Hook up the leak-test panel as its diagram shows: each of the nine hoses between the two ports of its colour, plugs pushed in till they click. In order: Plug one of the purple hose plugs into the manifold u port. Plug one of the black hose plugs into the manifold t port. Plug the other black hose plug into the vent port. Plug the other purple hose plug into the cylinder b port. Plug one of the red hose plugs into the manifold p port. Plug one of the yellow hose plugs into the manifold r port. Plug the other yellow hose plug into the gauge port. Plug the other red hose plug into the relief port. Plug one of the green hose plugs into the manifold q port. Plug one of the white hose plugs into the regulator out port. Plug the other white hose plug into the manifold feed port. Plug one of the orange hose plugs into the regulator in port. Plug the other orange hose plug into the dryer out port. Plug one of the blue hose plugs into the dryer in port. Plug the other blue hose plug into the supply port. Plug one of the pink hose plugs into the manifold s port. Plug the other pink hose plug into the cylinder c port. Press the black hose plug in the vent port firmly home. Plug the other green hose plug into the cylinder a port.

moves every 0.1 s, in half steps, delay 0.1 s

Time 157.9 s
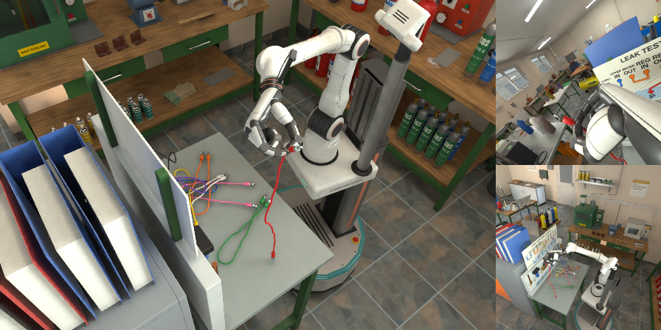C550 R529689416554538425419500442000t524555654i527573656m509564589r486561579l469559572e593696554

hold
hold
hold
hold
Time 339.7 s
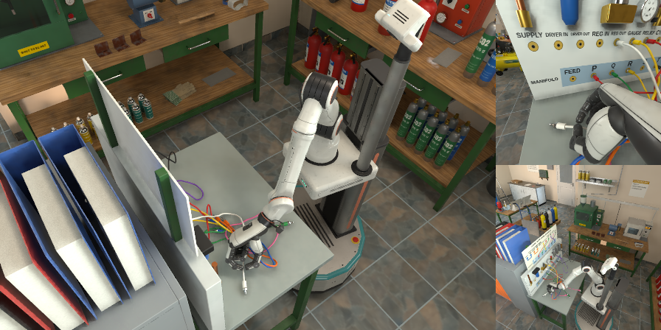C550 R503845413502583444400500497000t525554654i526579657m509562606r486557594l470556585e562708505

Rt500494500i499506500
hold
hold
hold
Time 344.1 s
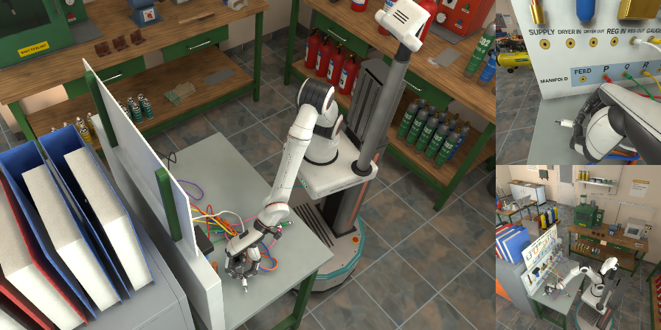C550 R502846405507583444401500489000t524555654i526574657m510564589r486561579l469559572e559711501

hold
hold
hold
hold
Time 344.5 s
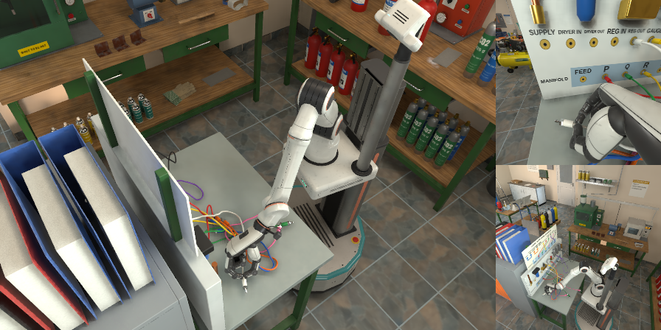C550 R501846405507583444401501489000t524555654i526574657m510564589r486561579l469559572e559711501

hold
R501476504
R503456504500502502500
R504458503500508502500
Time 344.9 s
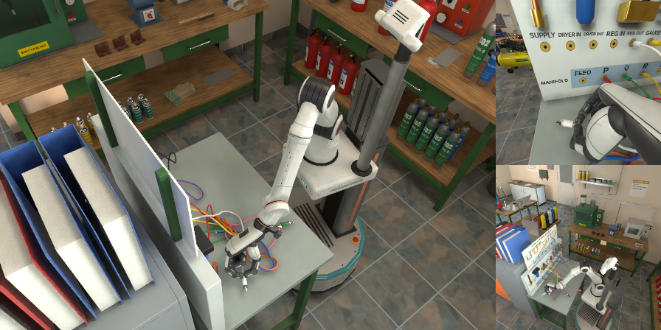C550 R501843405506583444401500489000t524555654i526574657m510564589r486561579l469559572e560710503

R504474503500514500500
R500484502500520500500
R499486504500522500500
R501486506500524500500
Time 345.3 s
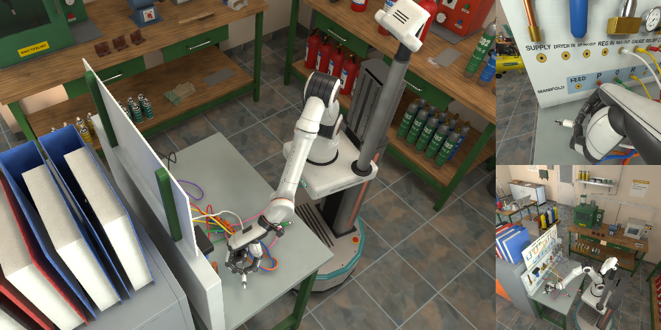C550 R501838406499583444400500501000t524555654i526574657m510564589r486561579l469559572e564708505

R499486508498528502500
R497488510498532502500
R496492512500534500500
R494494513500534500500
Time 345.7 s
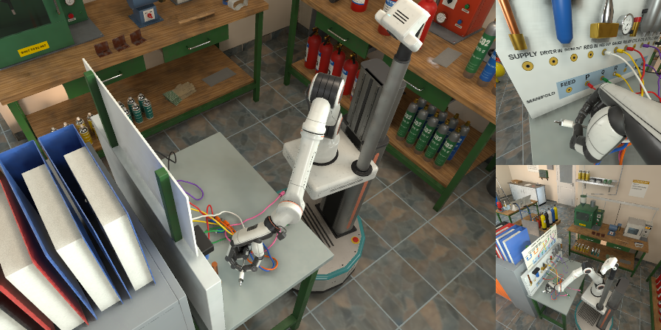C550 R500835407486582444403500523000t524555654i526574657m510564589r486561579l469559572e567708504

R492498517500534502500
R492500515500534502500
R492502515500536500500
R490502515500536500500
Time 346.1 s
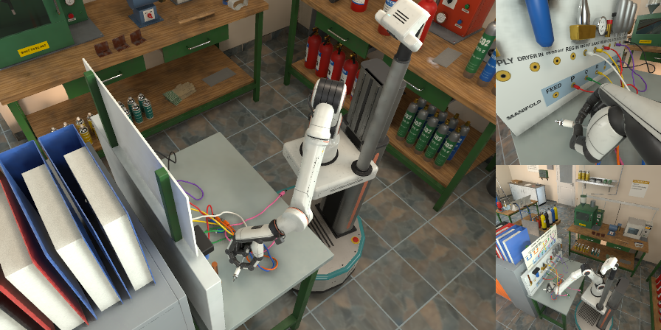C550 R498834411472581449412500547000t524555654i526574657m510564589r486561579l469559572e569710500

R488502515500536502500
R487502510498536502500
R485504506498536502500
R483504504500536502500
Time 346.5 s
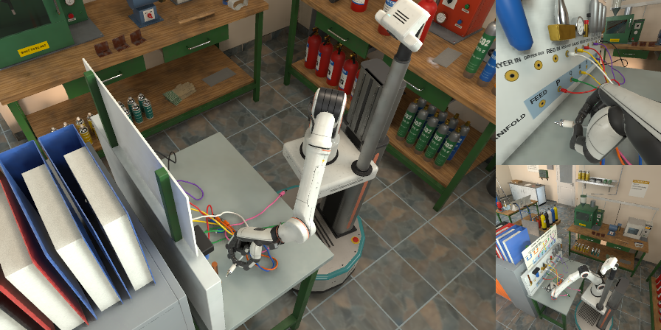C550 R494835413459580457428500569000t524555655i526575657m510564589r486561579l469559572e569714494

R482504500500532500500
R475504493500524500500
R468504486500518502500
R464504479t502516492
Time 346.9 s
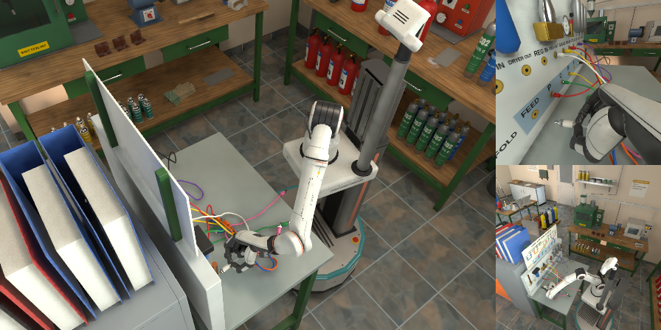C550 R489836413450580467444500583000t524555655i526575657m510564589r486561579l469559572e566721486

R465504477
R465502477
R470502480
R483500490
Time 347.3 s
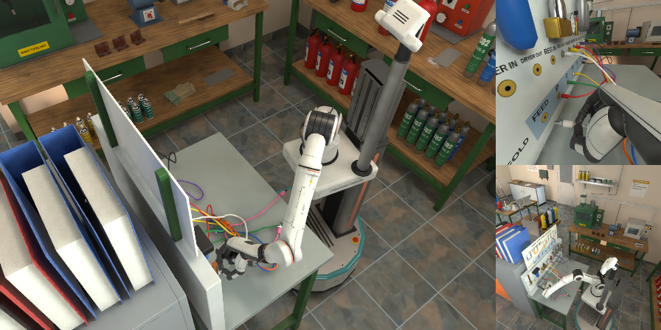C550 R481838407449580468446499584000t524555655i526575657m510564589r486561579l469559572e562727481

hold
hold
R502496502498500500500
hold
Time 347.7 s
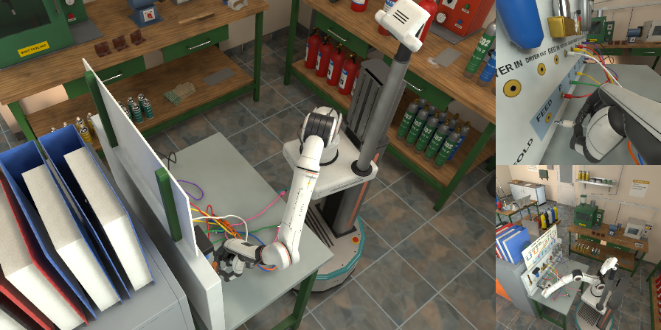C550 R480838406449580468446500584000t524555655i526575657m510564589r486561579l469559572e561729480

hold
hold
hold
hold
R492494501
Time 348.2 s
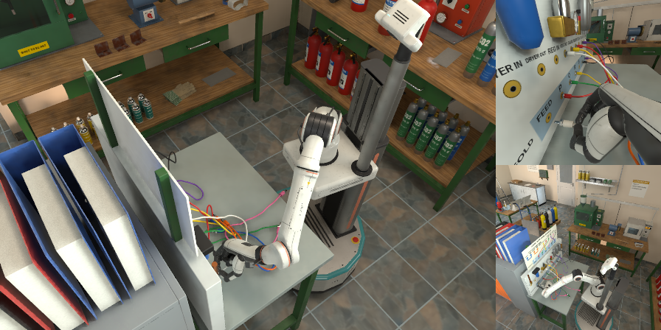C550 R480838406449580468446500584000t524555655i526575657m510564589r486561579l469559572e561728480

R484490498
R482490498
R486492496
R490494497
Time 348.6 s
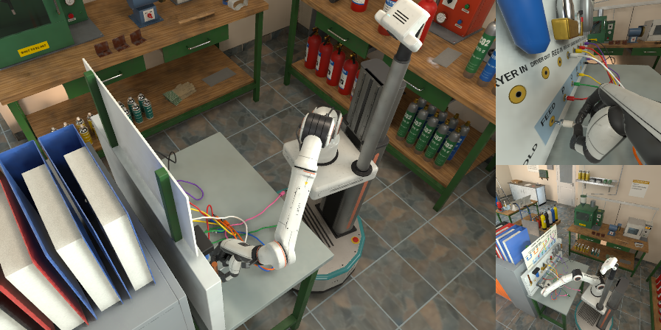C550 R477837405449580468446500584000t524555655i526575657m510564589r486561579l469559572e560729480

R494496497
R496498499
R496498499
hold
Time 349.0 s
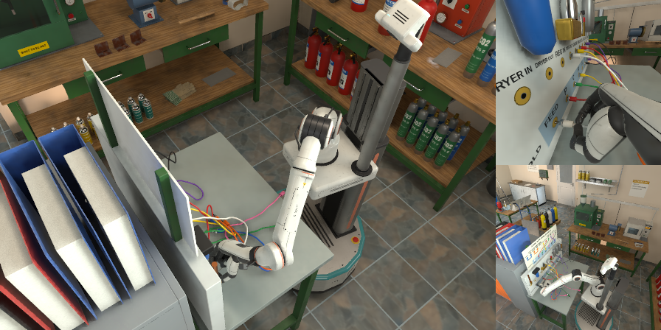C550 R475836404449580468446500584000t524555655i526575657m510564589r486561579l469559572e559730480

hold
hold
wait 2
R500500500497496504500t503520489i504481487
R500502498497494506500t503522488i504480486
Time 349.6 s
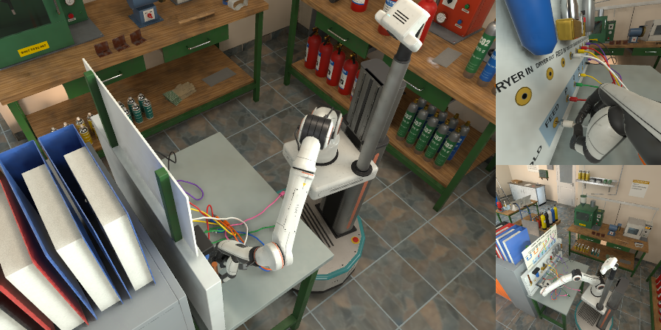C550 R475836404449580468446500584000t524555655i526575657m510564589r486561579l469559572e559730480

R500502498497492506500
R498500498495492505500
hold
R500500500
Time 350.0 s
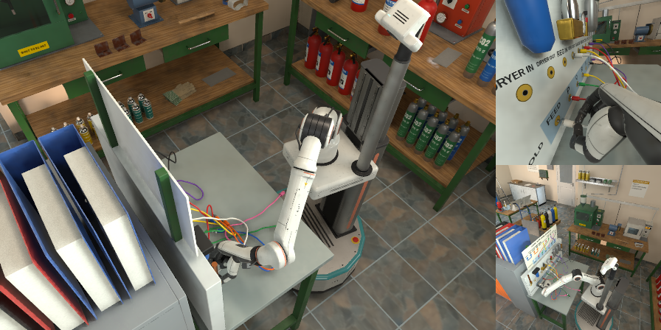C550 R475837403448577463442500581000t525556655i527575657m510564589r486561579l469559572e560729480

hold
hold
hold
R496498501497500504500
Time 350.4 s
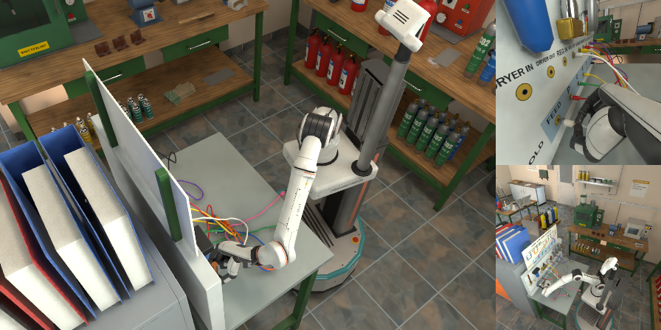C550 R475837403448577462441500581000t525556655i527575657m510564589r486561579l469559572e560729480

R494500501495500505500
R492500499
R490498497
R491496495
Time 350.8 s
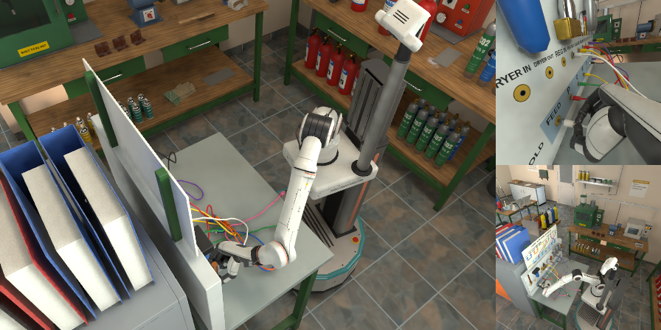C550 R474837403446575461441500581000t525556655i527575657m510564589r486561579l469559572e560729480

R490498497
R489498494
R487498492
R485496492
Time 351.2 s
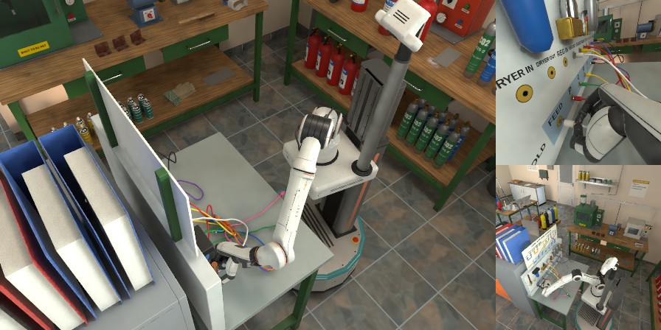C550 R473838402446575461441500581000t525556654i527575657m510564589r486561579l469559572e559730480

R483496490
R481496487
R481498489
R485498492
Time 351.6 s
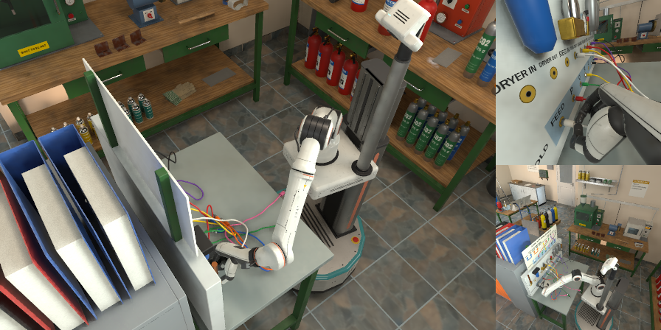C550 R472837401446575461441500581000t525556654i527575656m510564589r486561579l469559572e558731479

hold
R492498497500500500500
R498498502
R503500504
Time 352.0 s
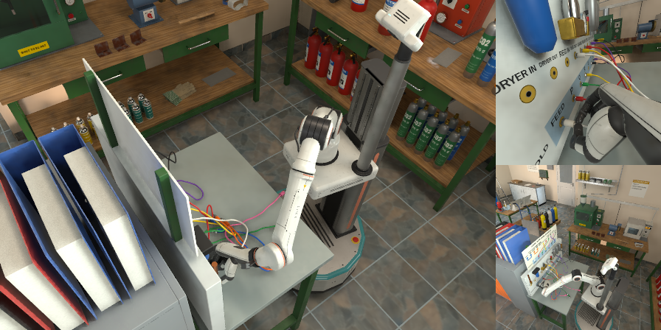C550 R472837401446574461441500581000t525556654i527575657m510564589r486561579l469559572e559731479

R505500507
Ri504479487
R501498504t503520490i504481488m499501499
Rt502516492i503485491m500501498r499501498l500501499
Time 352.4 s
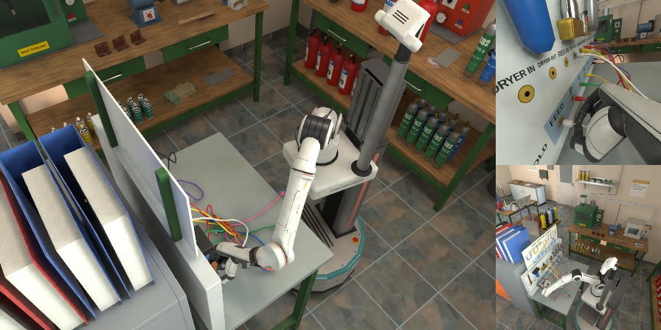C550 R472837402446574461441500581000t524556654i527575657m510564589r486561579l469559572e559730480

Rt502514493i503486492r499501499
Rt503516492i504484490m500499500
Rt503519490i504482488m500500501l501499501
Rt503521489i504480487
Rt504522488i505479486
Rt503521488m500500501
Rt502513492i502487491m500499504r500499502l501499502
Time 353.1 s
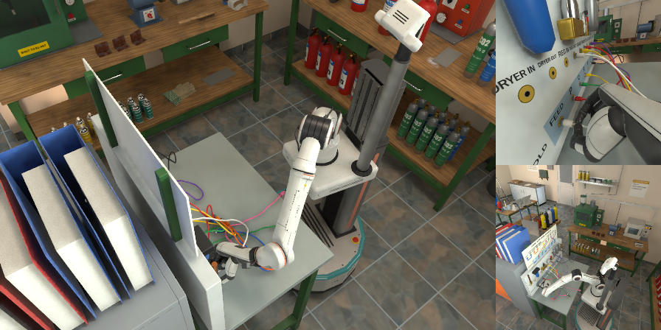C550 R473837402446575461441500581000t524556655i526575657m510564589r485561579l469559572e559730480

Rt501499497i500502496m500499505r500497508l501497507
Rt500489500i498513499m499498513r501495510l502496509
Rt500487501i498515500m499499508r500498511l501498509
Rt499488502i498513502
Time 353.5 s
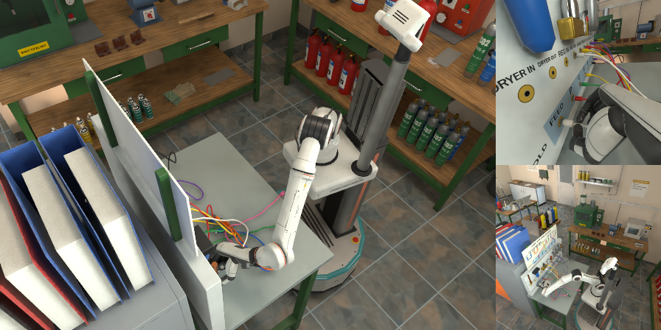C550 R473837402446575461441500581001t525550654i526583655m509562599r486557588l470556580e559730480

Rt500496501i499504501m500500503r500500503l500500503
Rm500500503r500500502l500500502
R504496503m500500503r500500502
R515482510m500500503
R527464522i500499499
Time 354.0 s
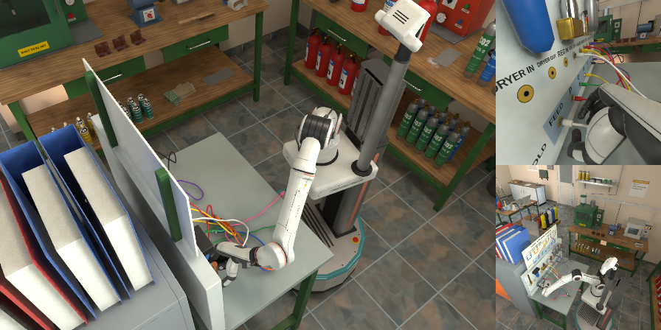C550 R473837402446575461441500581012t524543655i524591657m509562603r486557594l469556585e559730480

R542456534
R555456539
R567462545502500498500
R578470549
